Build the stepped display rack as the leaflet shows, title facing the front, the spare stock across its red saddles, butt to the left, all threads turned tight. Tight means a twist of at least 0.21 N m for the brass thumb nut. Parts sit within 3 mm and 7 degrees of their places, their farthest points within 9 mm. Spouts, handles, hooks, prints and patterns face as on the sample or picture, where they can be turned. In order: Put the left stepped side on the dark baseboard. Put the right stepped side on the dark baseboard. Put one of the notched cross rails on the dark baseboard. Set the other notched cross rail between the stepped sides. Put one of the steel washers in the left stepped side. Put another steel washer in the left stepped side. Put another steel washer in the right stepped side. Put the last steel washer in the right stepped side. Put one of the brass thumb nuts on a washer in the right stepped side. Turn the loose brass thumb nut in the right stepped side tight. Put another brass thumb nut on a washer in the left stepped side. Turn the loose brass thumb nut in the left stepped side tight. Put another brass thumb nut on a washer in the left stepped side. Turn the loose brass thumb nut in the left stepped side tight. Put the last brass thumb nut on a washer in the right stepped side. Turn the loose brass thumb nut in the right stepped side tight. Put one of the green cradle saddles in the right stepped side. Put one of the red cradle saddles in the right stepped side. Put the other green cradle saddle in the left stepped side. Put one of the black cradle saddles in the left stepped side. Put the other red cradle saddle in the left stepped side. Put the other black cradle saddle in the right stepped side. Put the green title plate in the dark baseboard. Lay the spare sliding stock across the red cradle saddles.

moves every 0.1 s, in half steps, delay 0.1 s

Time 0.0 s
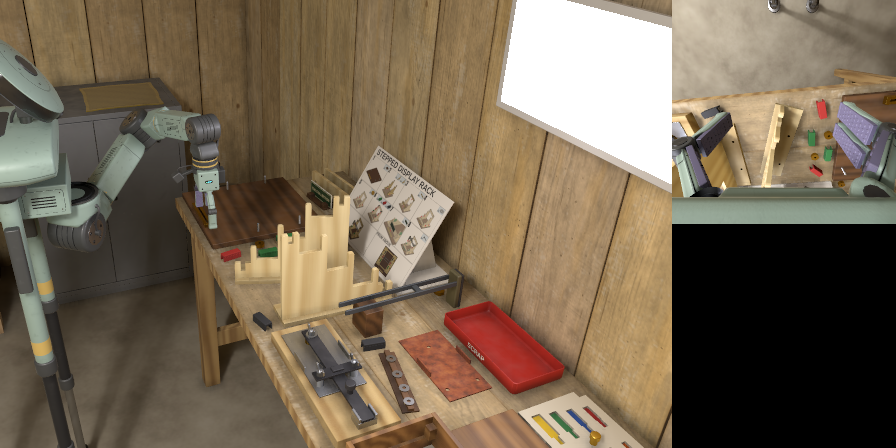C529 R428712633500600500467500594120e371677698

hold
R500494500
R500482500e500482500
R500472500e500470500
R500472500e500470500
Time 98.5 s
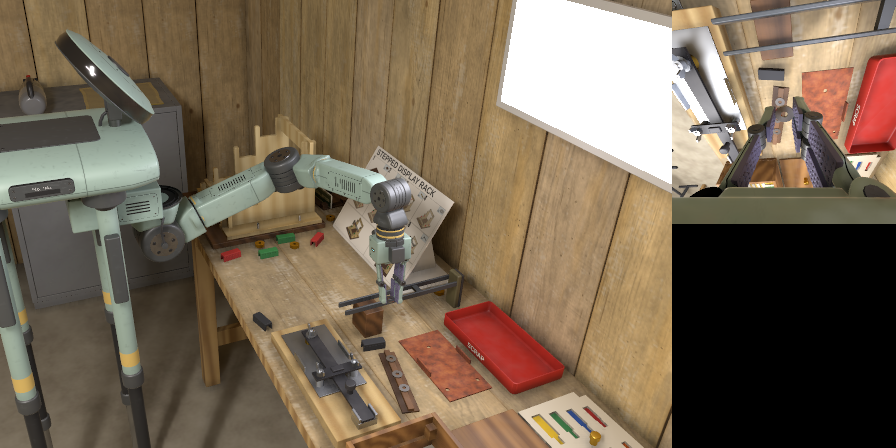C529 R543724571506599487594499533021e478678643

R439498595
R438498591500498502500
R436498591500496502500e433502582
R438498589e431506575
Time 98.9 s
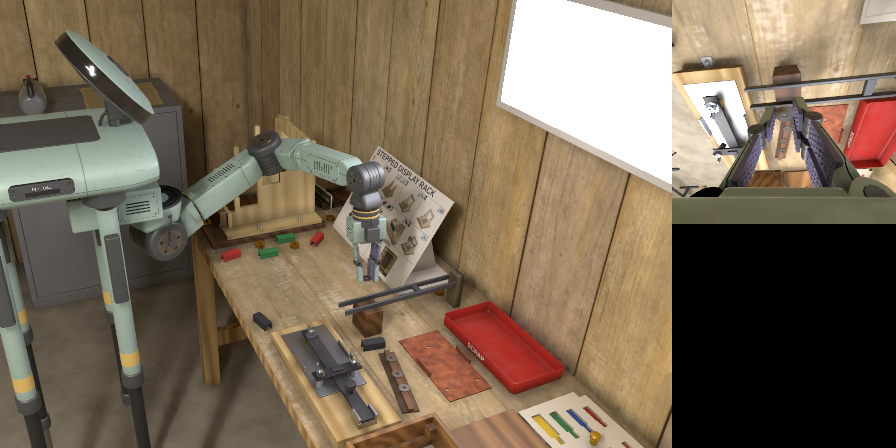C529 R530723591506599487594499535021e464676663

R436498589500498502500e426506570
R434498588500498502500e421508565
R433498586500498502500e418512560
R433500586502498502500
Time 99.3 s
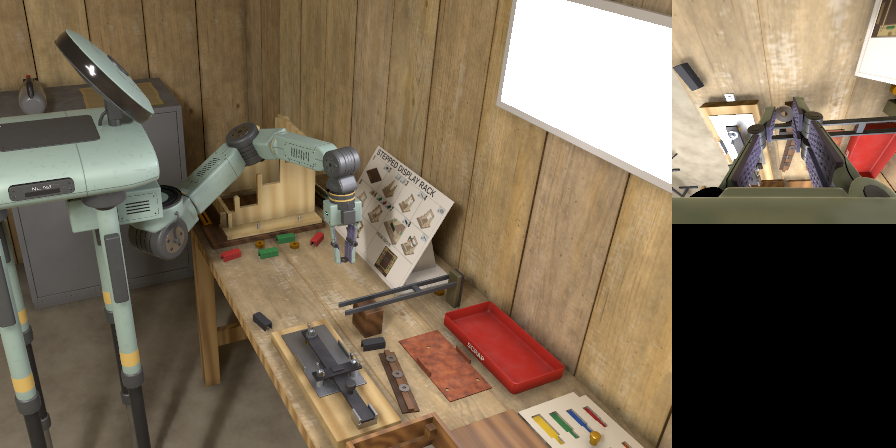C529 R516722610506599487593499537021e447678679

R432500588502498502500
R432500588500498502500
R430498587500498502500e405526541
R430498587500498502500
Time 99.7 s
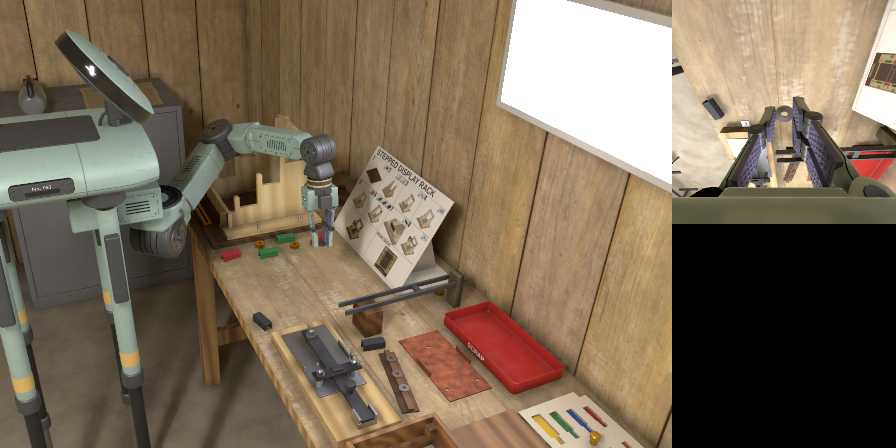C529 R501722629506599487592499539021e427680690

R433500586500496502500
R433500586
R431498585500498500500e396510508
R431500585500498500500e392498497
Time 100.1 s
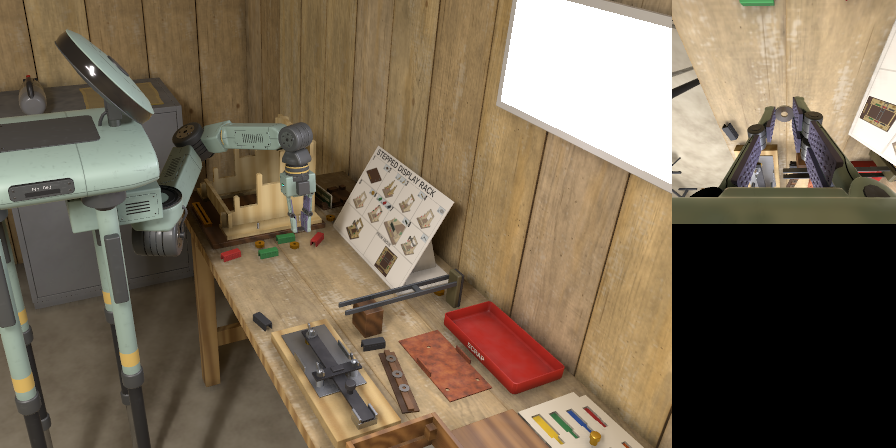C529 R486722647506599487591500541021e406686696

R431500585502496502500e403506494
R431500585502496502500e412516491
R433498586e408498480
R433498584500498500500e413494475
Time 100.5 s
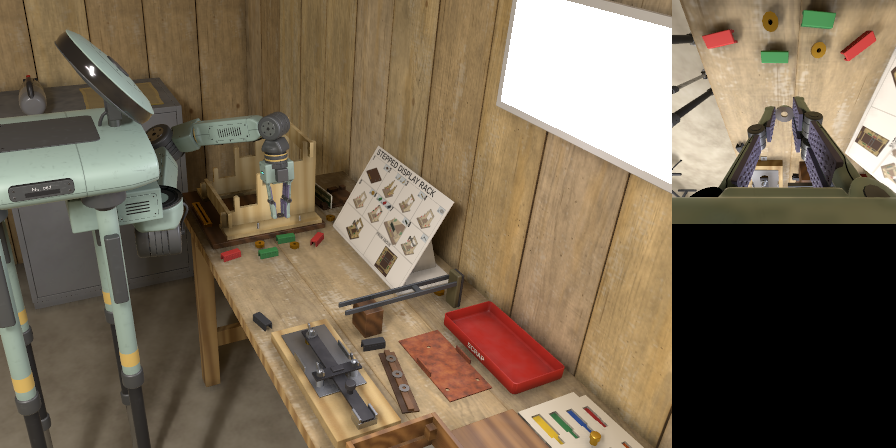C529 R471722666506599487590500543021e383688695

R433498584500496500500e420492471
R430500587502496500500e425490468
R430500587502496502500e436498472
R431500585500496502500e443492469
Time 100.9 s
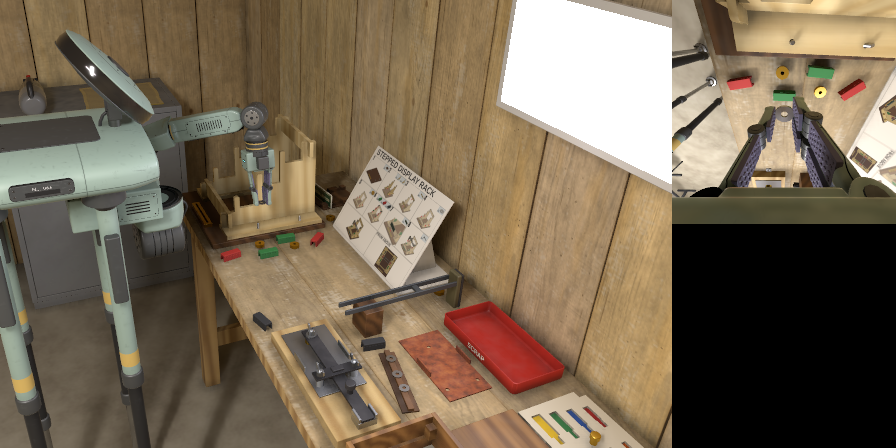C529 R456721684507599487589500545021e365687688

R433500586500496500500e452484467
R432500588502494500500
R433500586
R435502586502496502500e476486479
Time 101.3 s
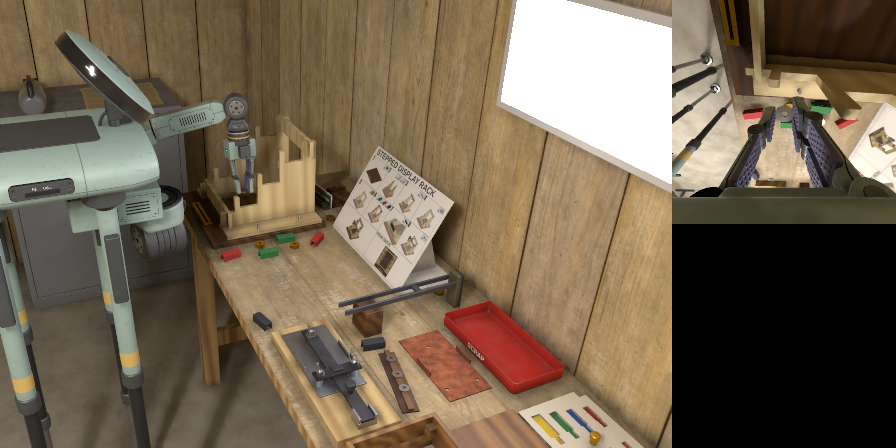C529 R441721703507599487588500548021e354686682

R436500587502494502500e485480483
R436498589502494500500e491494492
R436502591502494500500
R438502591502494500500
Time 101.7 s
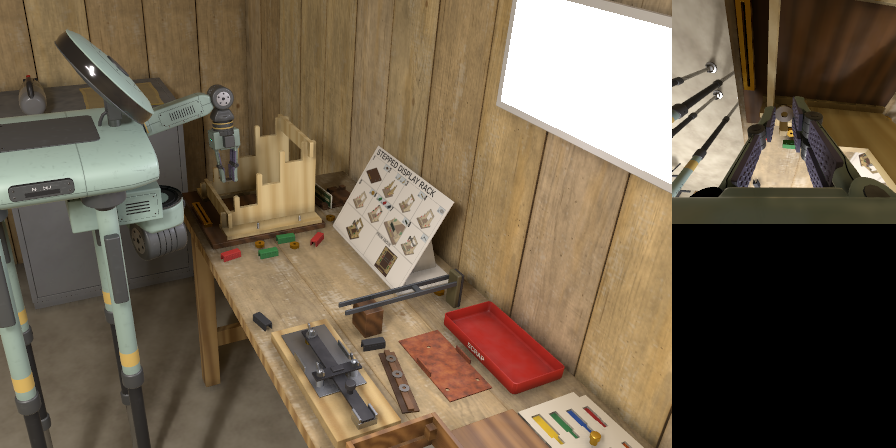C529 R427721721507599487586500551021e351684679

R442502592502494500500
R445502595502492500500
R450506598502492500500
R458506599502490502500
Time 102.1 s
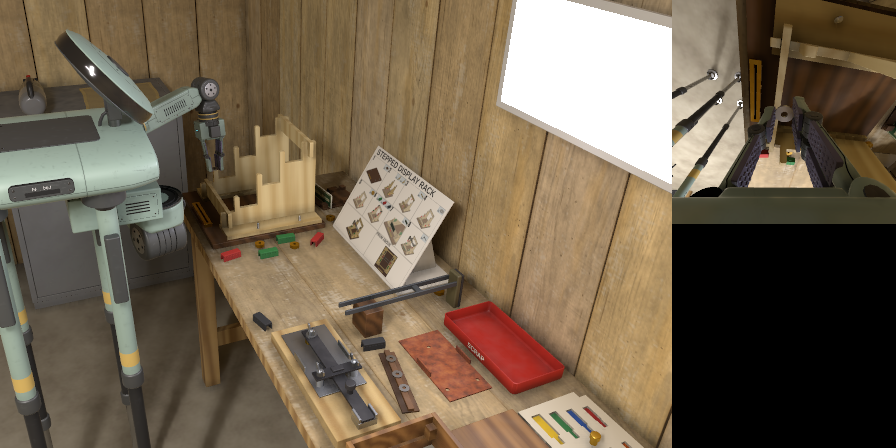C529 R413721742508599488583500556021e353686681

R471510606502488502500
R492516605502486500500
R526532587502482500500
R555546569503482503500
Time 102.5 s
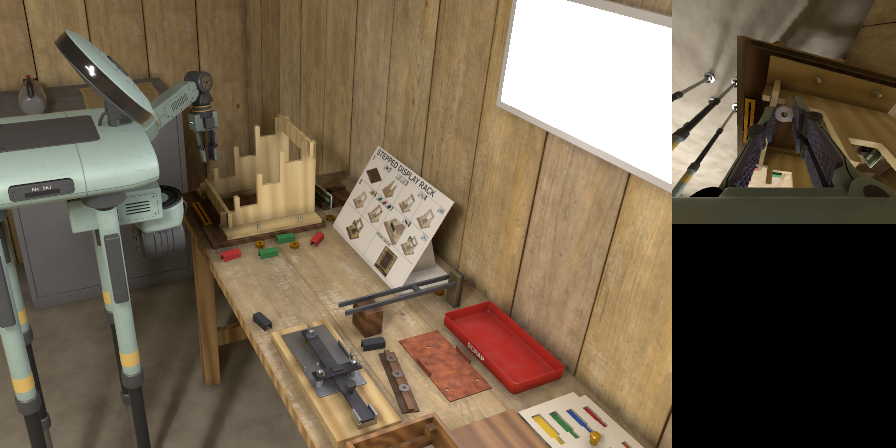C529 R406723763510599488578500563021e368687690

R565562542503486503500
R559570519502492500500
R538548504502496500500
R516518499
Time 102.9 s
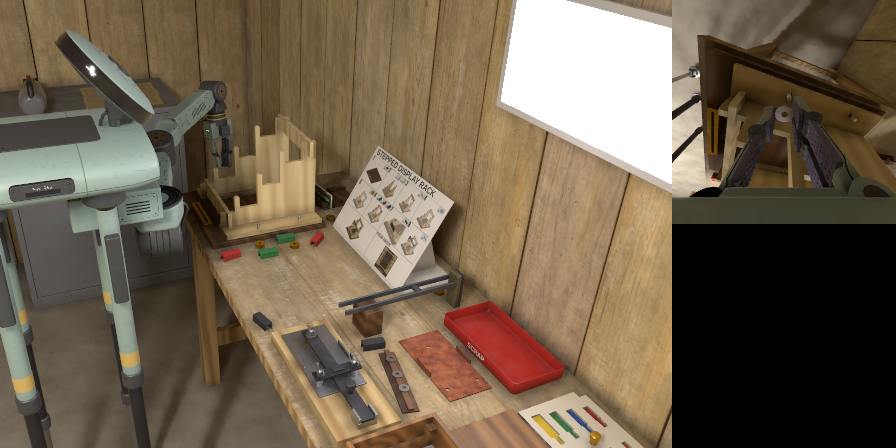C529 R417735773510599490571500570021e383693696

hold
R502500500
R502504500
R504516499
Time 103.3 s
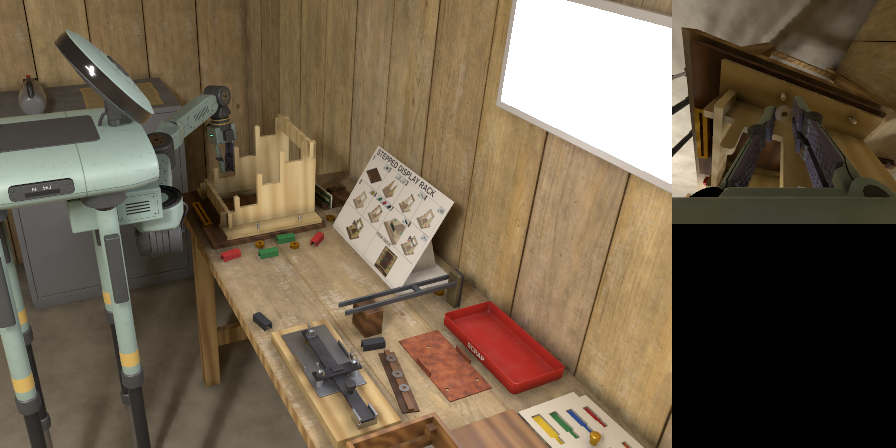C529 R419738774510599491571500571021e382694696

R506524499
R506520499
hold
hold
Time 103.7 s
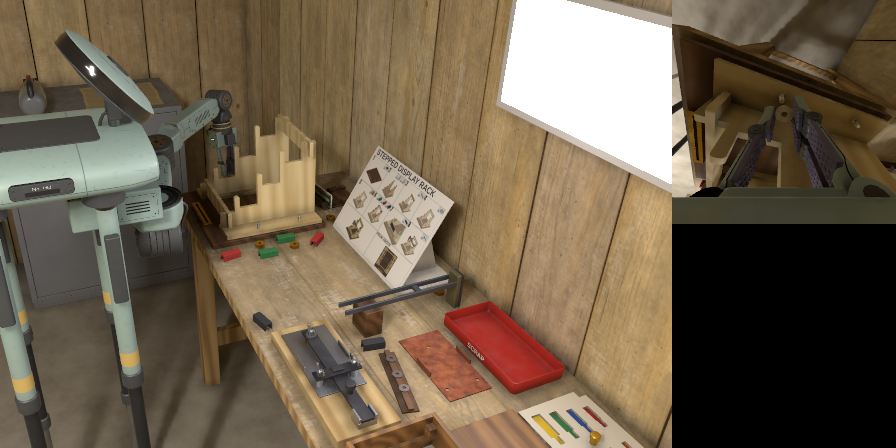C529 R420741773510599490571500571021e382696696

hold
hold
R498508502
R494518501
R492524498
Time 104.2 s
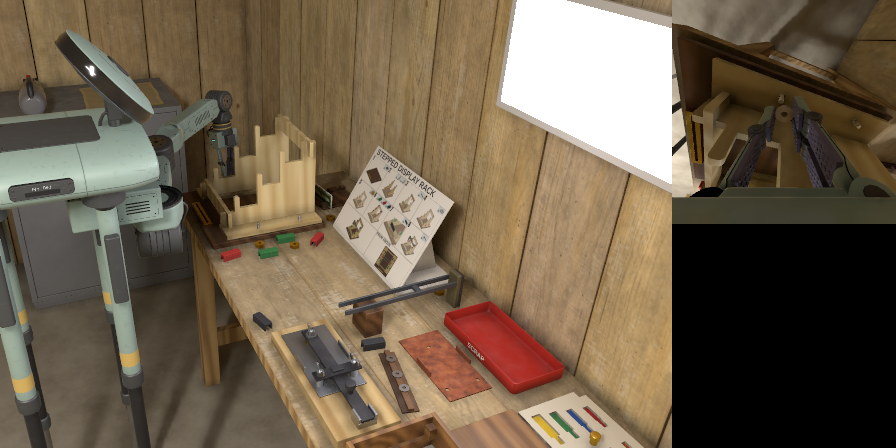C529 R420742773510599490571500571021e382696696

R494522499
R498520500
R498518500
R498516500
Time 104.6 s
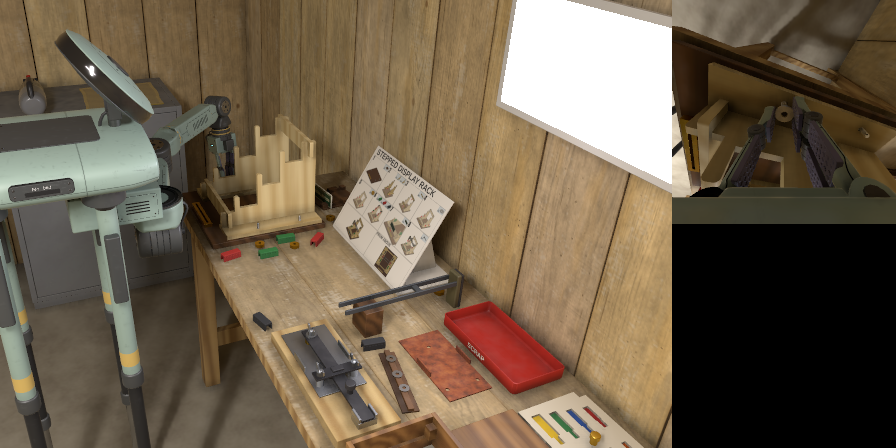C529 R419747773510599490571500571021e379698696

R500516500
R500514500
R500512500
hold
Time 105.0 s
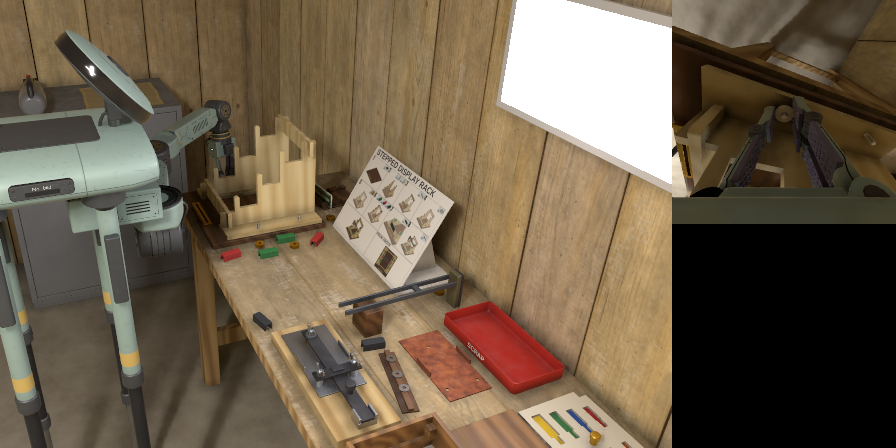C529 R418750773510599490571500571021e378700696

hold
hold
R500500500500500500511
hold
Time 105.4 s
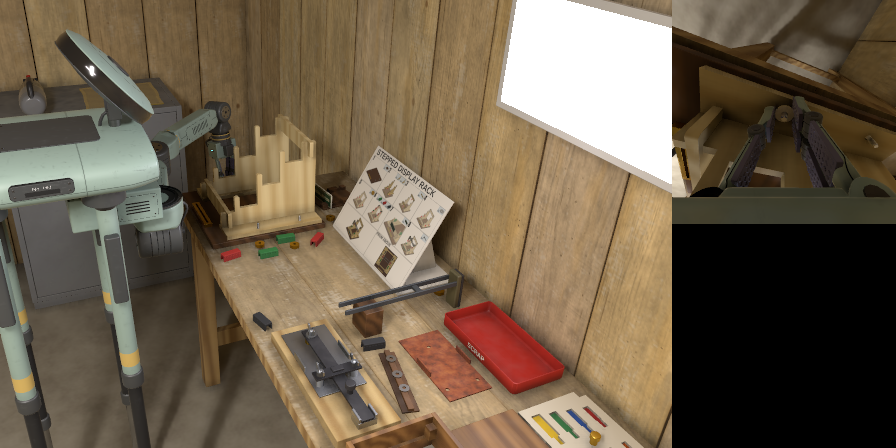C529 R418751773510599490571500571021e378700696

hold
hold
hold
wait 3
R500486502
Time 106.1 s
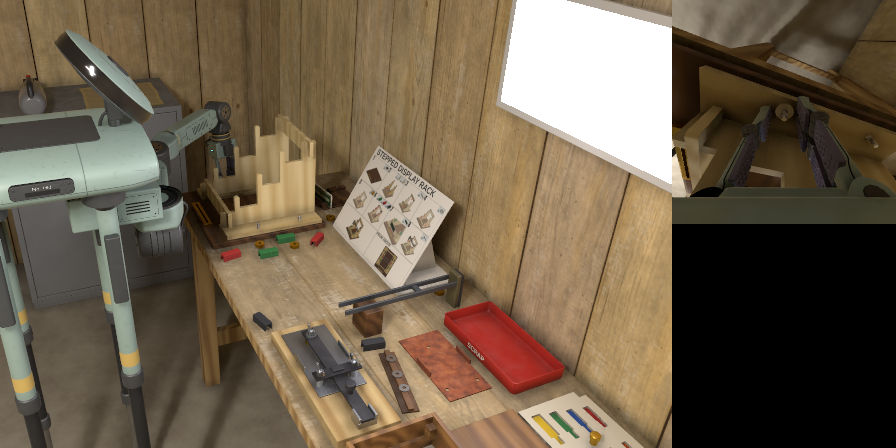C529 R418751773510599490571500571032e378700696

R497470503500500500510
R495462503
R493458503
R494454501500504500500
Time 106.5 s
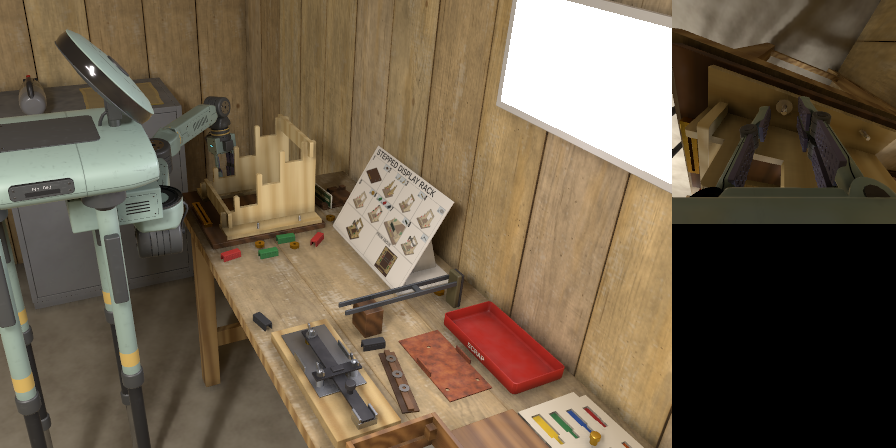C529 R418746774510599490571500571037e380698696

R491444496500508500500
R481426484500512500500
R470416467500512500500
R465428441500512500500
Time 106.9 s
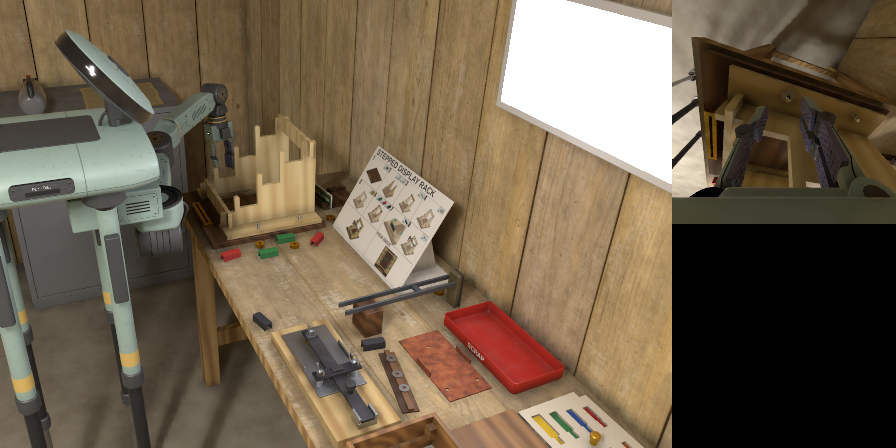C529 R415733772509599490574500567042e381692695

R466450419498512500500
R476474403498508500500
R488490391498506500500
R505500391498504500500e418506454
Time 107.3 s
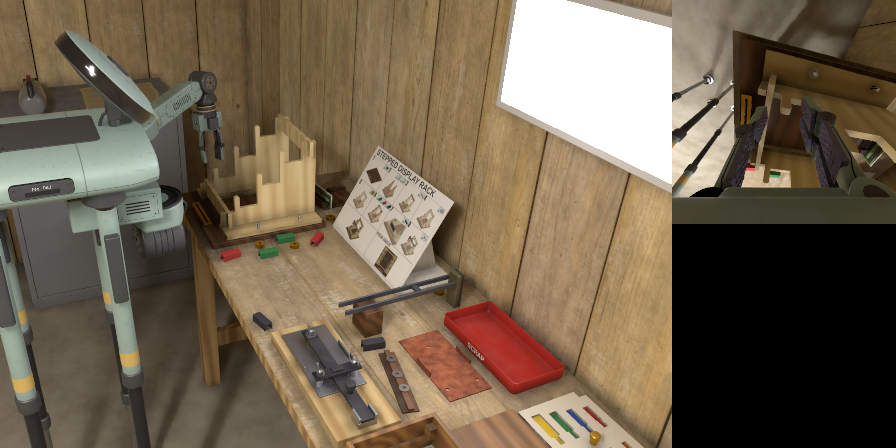C529 R409722756508599490579500561042e362685686

R519502394
R534502397496502499500
R548500400
R560496409498502500500
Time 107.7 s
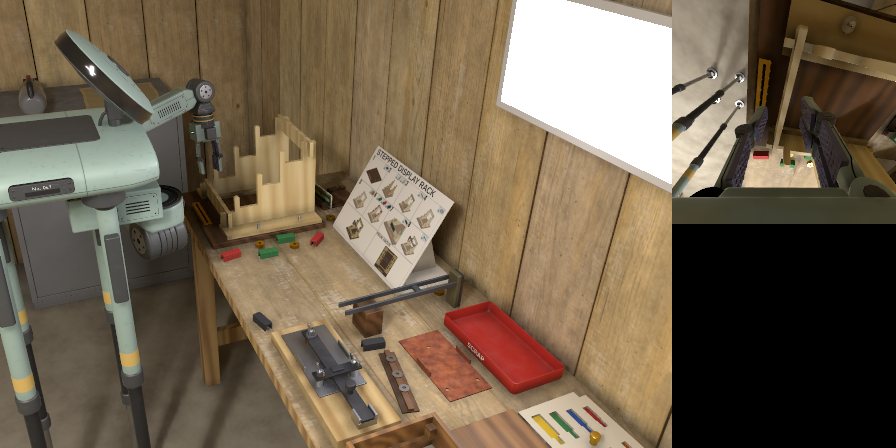C529 R412721733508599490581500559042e347685677

R567492414498502500500
R575488416
R578488421497502497500
R582486423
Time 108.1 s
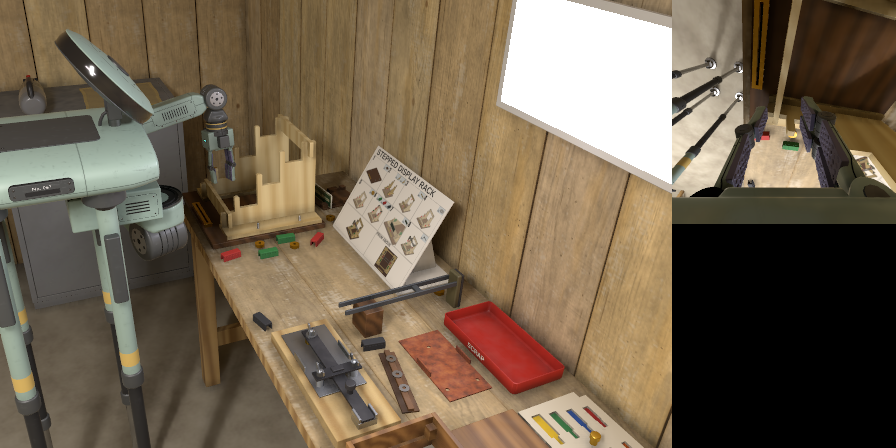C529 R426720714507599490582500558042e347682675

R583484428498502500500
R585484428e548480523
R585484426498502498500e556504536
R583482428498502498500e560502535
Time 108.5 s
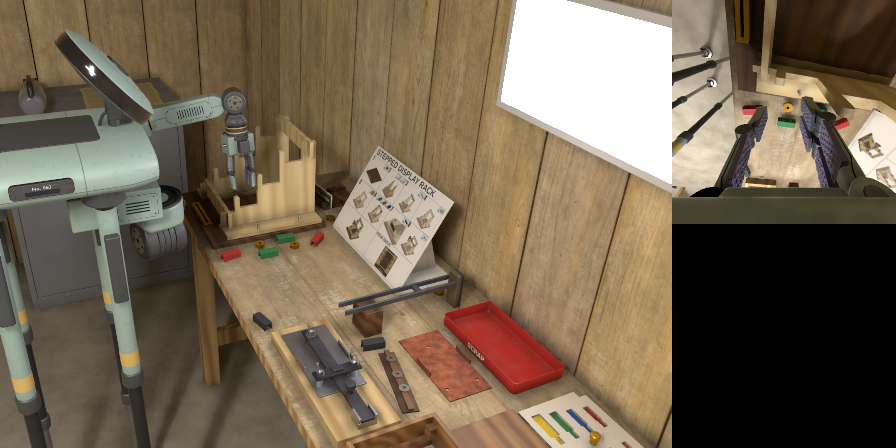C529 R444717699507599489582500557042e356676679

R583482430e567488529
R583482430500504500500e577498533
R581484427e580498529
R579484427498504498500e582488520
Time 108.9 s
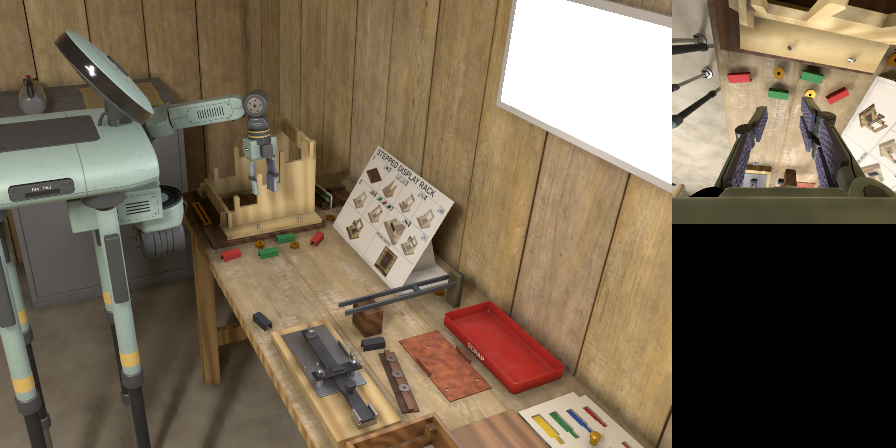C529 R462713683507599489584500555042e370676686

R579484427e590498521
R577484426498504500500e593496516
R575484426500504500500e589482503
R574484420500504498500
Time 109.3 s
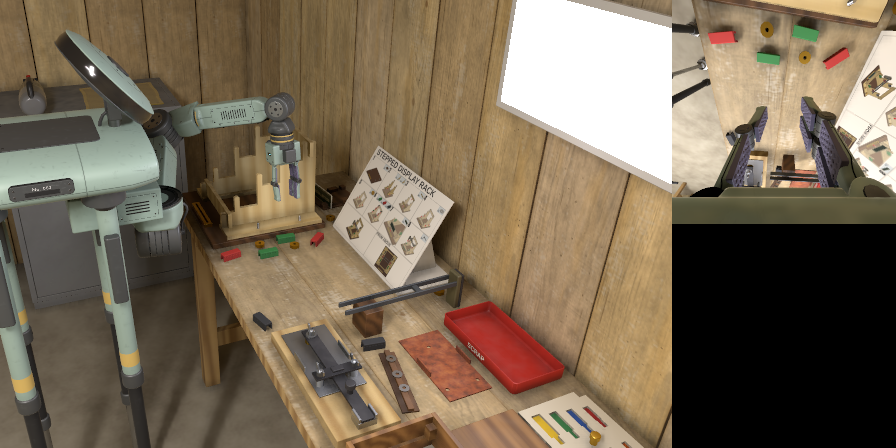C529 R479709667507599488585500553042e390674691

R572486419500504498500e591486493
R571486417498506500500e602500493
R571488417498506500500e597494484
R565488416500504498500e587482474
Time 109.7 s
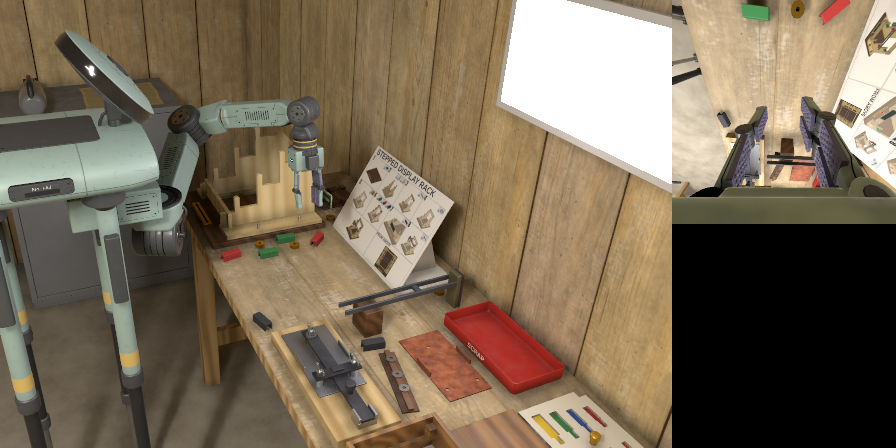C529 R495706650506599488587500550042e411671689

R562488411500506498500e592494471
R562490409500506498500e598508470
R560492409498506500500e592502460
R557492408498506500500e582490452
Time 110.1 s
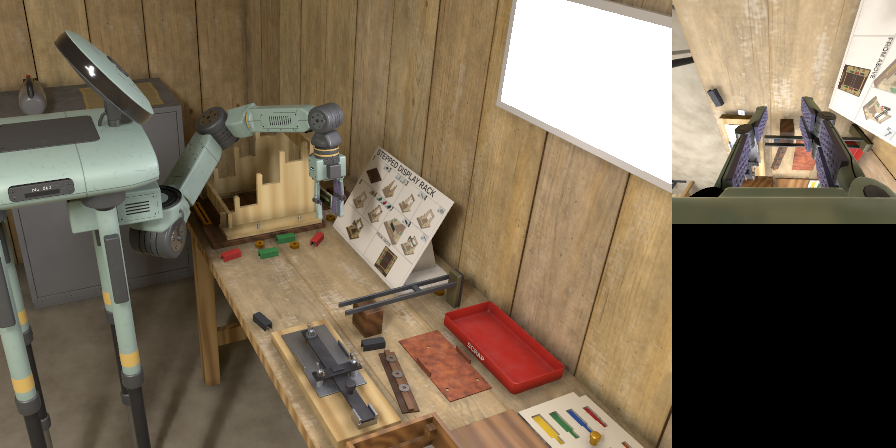C529 R509703631506599488589500546042e432669683

R553494407500508498500e575486446
R551494405500508498500e576492443
R550496402500508498500e584514440
R548500402498508498500e581518438
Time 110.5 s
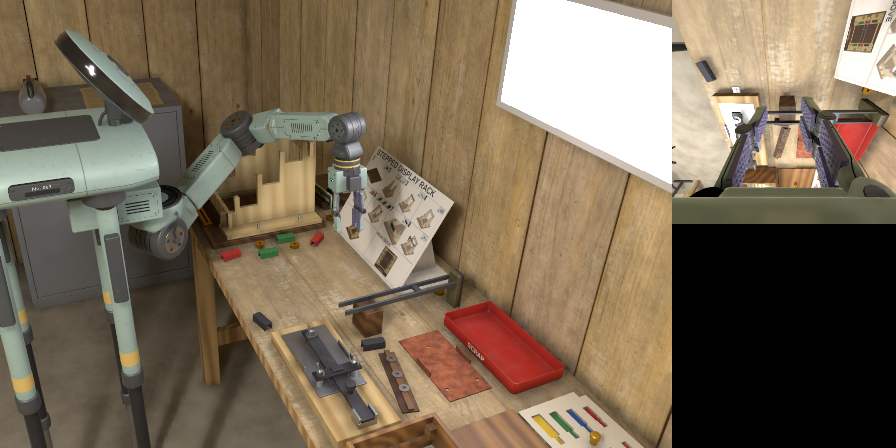C529 R521702610505599488591501541042e449667671

R546504401498508498500e568508433
R544506401500506498500e561500423
R542508401500506500500
R540510398498508500500
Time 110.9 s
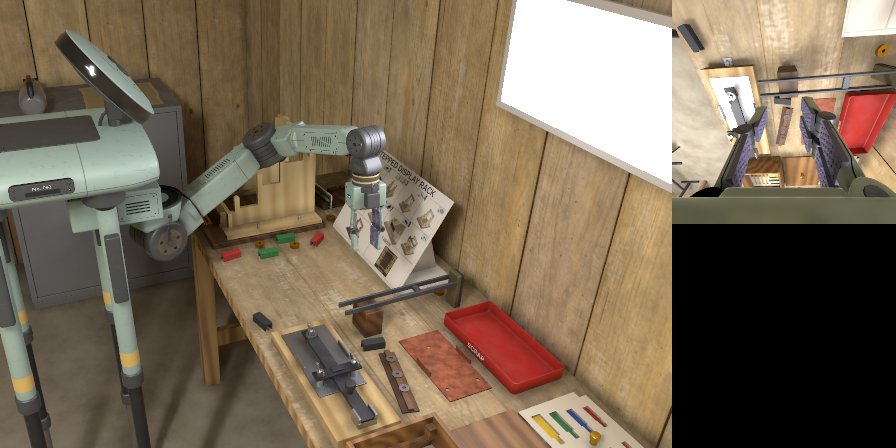C529 R531702589505599487593500536042e466669656

R538514398498510498500
R538520400500508498500
R536526399500508498500
R533534403498508498500
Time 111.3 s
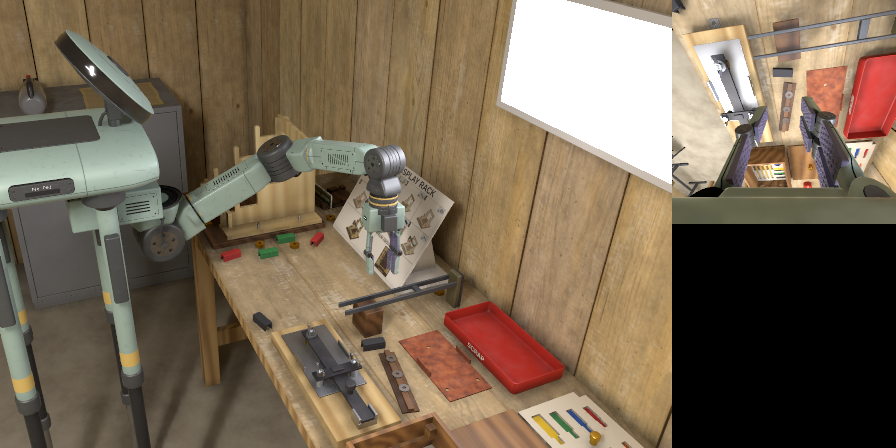C529 R540705567503599487595501530042e477671636

R531540404498508498500
R529550410500508498500
R526560416500508498500
R524574427498506498500
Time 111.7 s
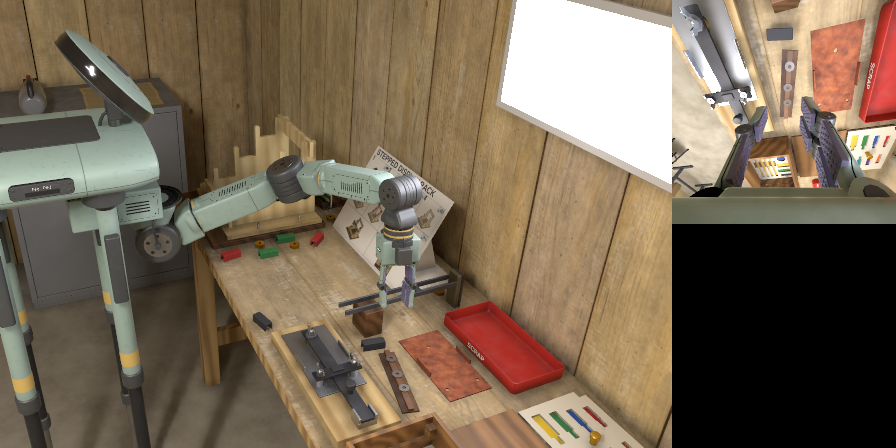C529 R546714546503599487597501524042e484676616

R519586439498506498500
R516594454
R511588468498504500500
R507554487
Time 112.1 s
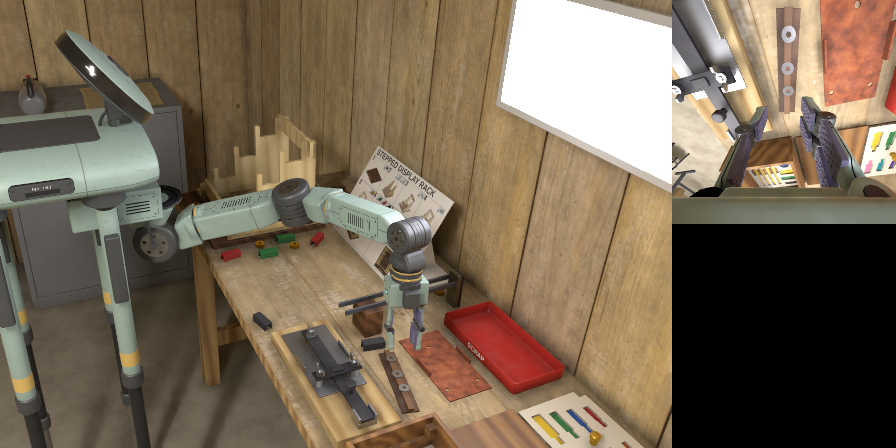C529 R550731532502599487598500520042e487686604

hold
hold
hold
R500500500
